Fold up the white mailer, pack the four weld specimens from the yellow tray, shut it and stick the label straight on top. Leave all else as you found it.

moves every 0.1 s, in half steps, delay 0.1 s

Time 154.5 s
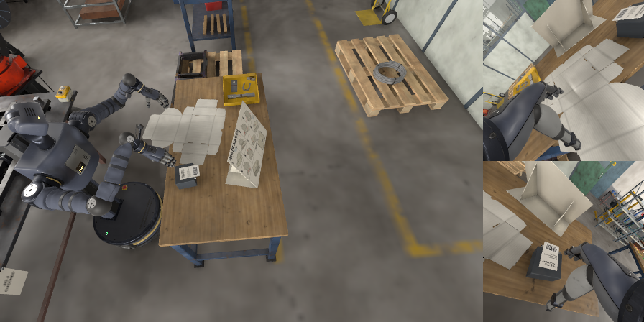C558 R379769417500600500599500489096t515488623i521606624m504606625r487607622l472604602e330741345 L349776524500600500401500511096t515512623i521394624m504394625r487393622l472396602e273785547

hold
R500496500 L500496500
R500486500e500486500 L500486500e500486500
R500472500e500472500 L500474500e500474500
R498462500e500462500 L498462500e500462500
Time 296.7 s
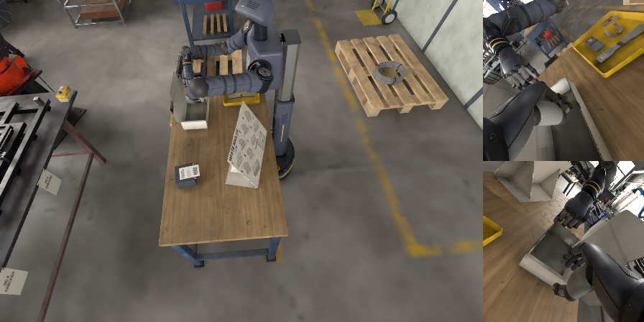C558 R399787582500600490503490401044t515517624i521576625m504576625r488577622l472579609e457765649 L416789536500600500505500400000t534435601i520458563m505459564r490463559l478462554e440688462

R517480556508538497500l500503500 L495484393500496500500e566524398
R515484554508538499500t500495500i500505500m500505500r500505500l500504500 L493486391500490498500e574534403
R515484554508536499500l500503500 L493488389500488498500e581542410
R515484548508530499500t500496500i500504500m500504500r500504500l500504500 L491486391498486500500e584546420
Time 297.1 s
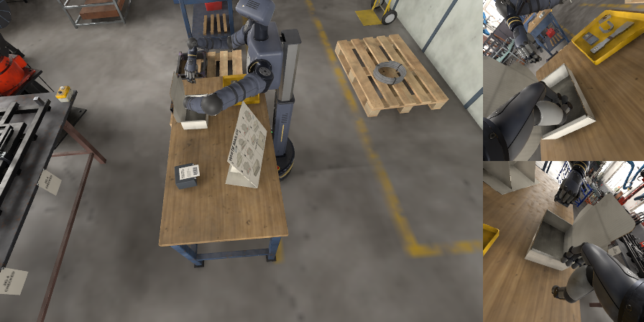C558 R403781596500600497471497404056t515512624i521582625m504582625r488583622l472585609e468761663 L415785509500600501511501401000t534435601i520458563m505459564r490463559l478462554e460696435

R512488537506524499500i500502500r500502500l500502500 L493484393498486500500e583548434
R506494521504514500500 L493486391498486500500e582542446
L491486389498486500500e568528463
L491486391500486498500
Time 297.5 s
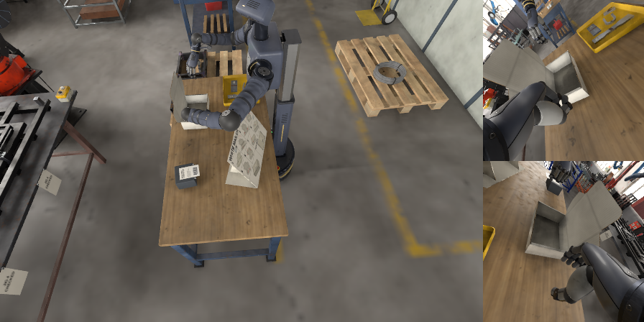C558 R405779601500600500460500408060t515510624i521584625m504585625r488585622l472587609e472760667 L413782485500600500522500402000t534435601i520458563m505459564r490463559l478462554e477704422

L492486399500488498500
L495490431500492500500
L497494468
L499500492498498500500
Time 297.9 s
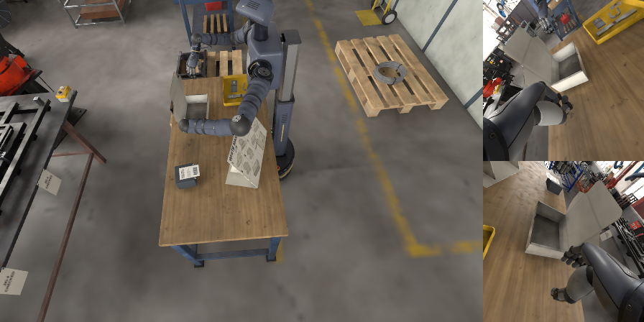C558 R405779601500600500460500408060t515510624i521584625m504585625r488585622l472587609e471760667 L412779469500600501528501404000t534435601i520458563m505459564r490463559l478462554e485706419

hold
hold
L500500500
hold
hold
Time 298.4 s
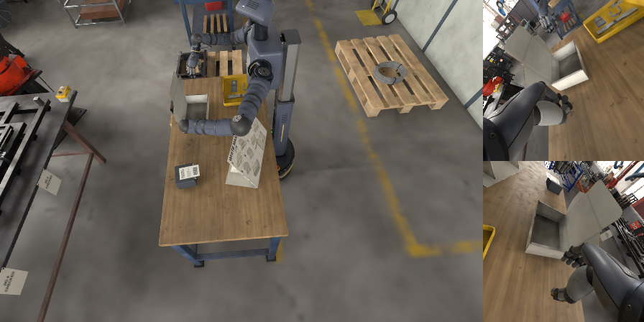C558 R405780601500600500460500408060t515510624i521584625m504585625r488585622l472587609e471760667 L412779469500600500529500404000t534435601i520458563m505459564r490463559l478462554e485706419

R502500500
R504498500
R506496501
hold
hold
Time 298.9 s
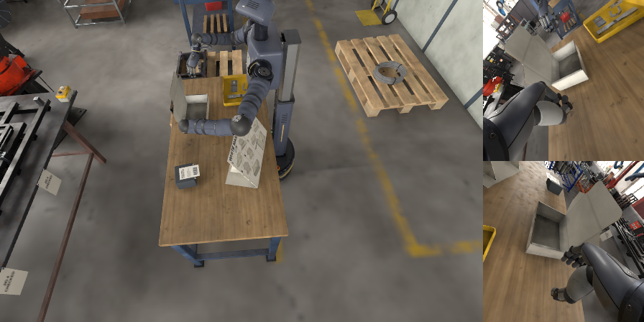C558 R405779601500600500460500408060t515510624i521584625m504585625r488585622l472587609e472759668 L412779469500600500529500404000t534435601i520458563m505459564r490463559l478462554e485706419

hold
R498502500
Re502492500 Le498494502
Re506486501 L500502500e494488501
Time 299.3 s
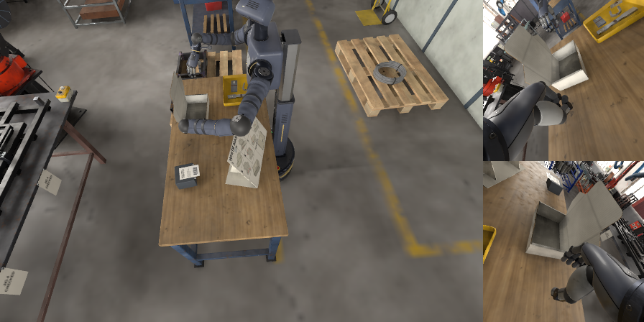C558 R405779601500600500460500408060t515510624i521584625m504585625r488585622l472587609e472759668 L412779469500600500529500404000t534435601i520458563m505459564r490463559l478462554e485705419

R502502500e508484501 Le492484501
Re510482499 Le492480503
Re510478497 Le492476503
Re512476497 Le490474503
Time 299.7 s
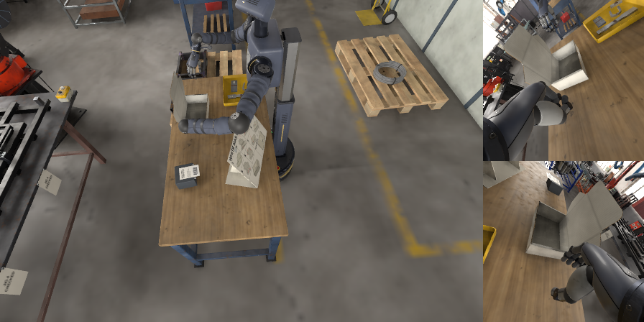C558 R405779601500600500460500408060t515510624i521584625m504585625r488585622l472587609e474755667 L411779469500600500529500404000t534435601i520458563m505459564r490463559l478462554e483701420

Re512474497 Le490474503
Re513472495 Le490474503
Re511472495 L502500500e487474505
R500500500e511476495 Le489476505
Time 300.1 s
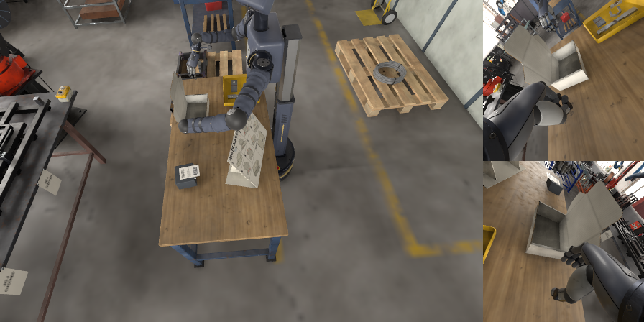C558 R405779601500600500460500408060t515510624i521584625m504585625r488585622l472587609e476749667 L412780469500600500529500404000t534435601i520458563m505459564r490463559l478462554e481695421

Re509480495 Le492482503
Re506484497 L500498500e494486503
R502498500 Le496490502
R500498500
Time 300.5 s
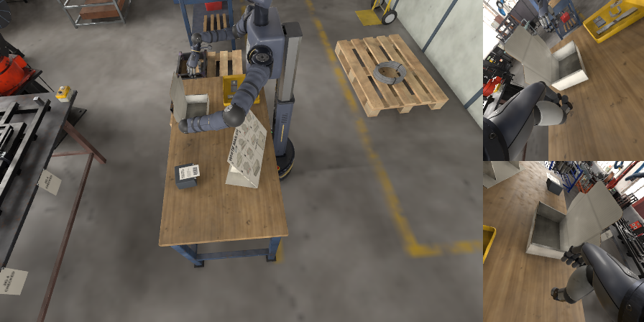C558 R405779601500600500460500408060t515510624i521584625m504585625r488585622l472587609e478745666 L412779469500600500529500404000t534435601i520458563m505459564r490463559l478462554e479692421

hold
hold
hold
Re497492506
Re494474518
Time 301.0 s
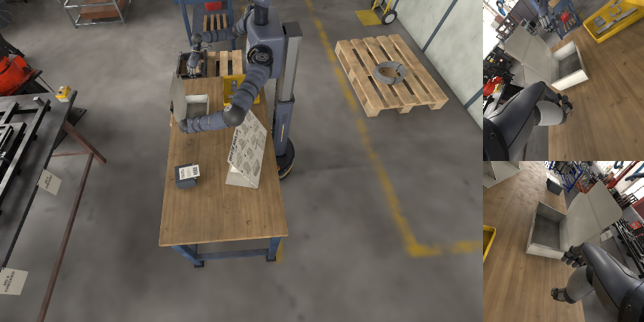C558 R405779601500600500460500408060t515510624i521584625m504585625r488585622l472587609e478744666 L412779469500600500529500404000t534435601i520458563m505459564r490463559l478462554e479692421

Re489460527
Re487456531
Re485456527
Re488458523
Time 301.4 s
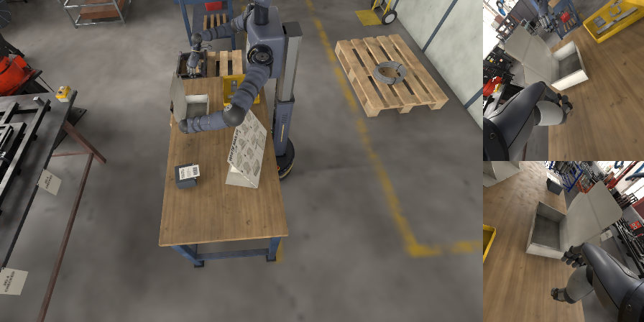C558 R405779601500600501460500408060t515510624i521584625m504585625r488585622l472587609e475735672 L412779469500600500529500404000t534435601i520458563m505459564r490463559l478462554e479692421

hold
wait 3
Ri500501500
Rt500495501i501506501m500503501r500495499l500499500
Rt500488501i502513501m501510501r500477491l502484500
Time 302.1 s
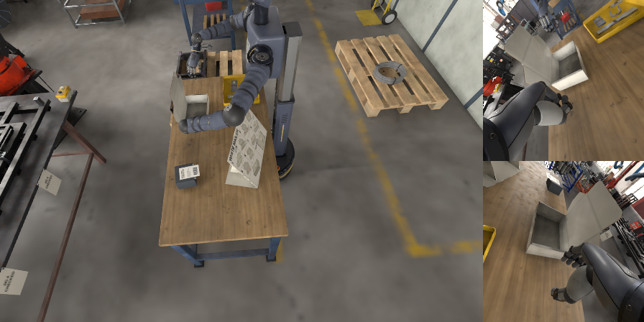C558 R405779601500600500460500408060t515509624i521585625m504585625r488585622l472587609e474732674 L412779469500600500529500404000t534435601i520458563m505459564r490463559l478462554e479691421

Rt500482500i502518500m502517501r502458469l505463488
Rt500484498i502512499m502518499r502463453l507454464
Ri501508498r502481460l504471453
Rr501496478
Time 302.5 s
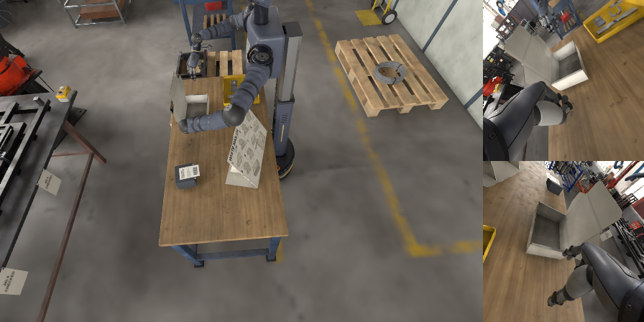C558 R405779601500600500460500408096t515491624i523603625m506603626r489541582l479541586e474732674 L412779469500600500529500404000t534435601i520458563m505459564r490463559l478462554e479691421

Rl500500486
Rl500501496
Rr500500498
Rr500500498l500500498
Rr500500498l500500499
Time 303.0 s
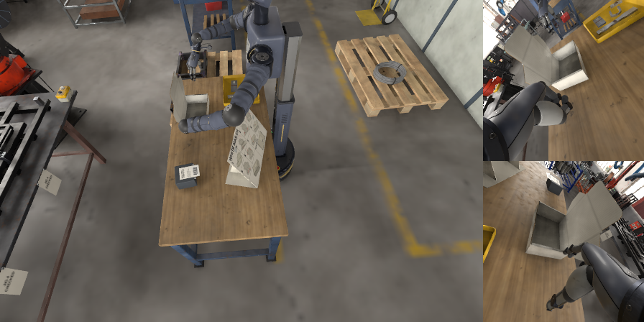C558 R405779601500600500460500408096t515488623i524605624m506606625r490540568l478539560e474732674 L412779469500600500529500404000t534435601i520458563m505459564r490463559l478462554e479691421

Rr500500498
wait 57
R500502500500484500500
R500506500500468500500
R498508502500462500500
